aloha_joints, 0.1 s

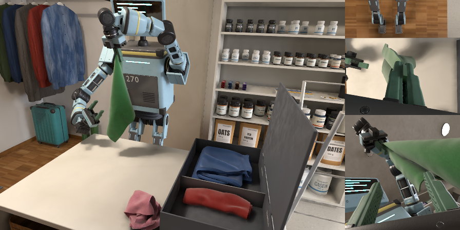R joints 45 32 -67 77 21 79 -65, 425 -95 1049, 4 65 76, 32 71 -62, 62. L joints 141 4 -115 57 -31 115 -141, 417 55 1326, -38 8 -92, 21 98 -1, 3. Torso joints 507. Base. Camera 1455 673 1467, -89 -28 -35, -31 95 4
[2.466, 0.062, -2.004, 0.997, -0.534, 2.009, -2.465, 0.03, 0.788, 0.560, -1.175, 1.343, 0.362, 1.378, -1.127, 0.56, 0.507, 0.000, 0.000, 0.000]

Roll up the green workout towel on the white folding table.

[2.466, 0.062, -2.003, 0.997, -0.535, 2.010, -2.468, 0.01, 0.788, 0.560, -1.176, 1.343, 0.362, 1.378, -1.127, 0.56, 0.507, 0.000, 0.000, 0.000]
